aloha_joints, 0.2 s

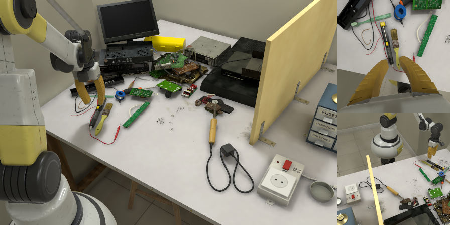R joints 16 25 138 -1 90 3, 496 -135 847, -1 -1 -100, -32 -95 1, 33. Torso joints 27. Camera -512 -256 1635, 74 -12 -66, -20 -98 -4
[0.275, 0.431, 2.416, -0.013, 1.575, 0.052, 0.30, 0.027]

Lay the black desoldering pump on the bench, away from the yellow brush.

[0.258, 0.500, 2.461, -0.001, 1.567, 0.073, 0.30, 0.027]
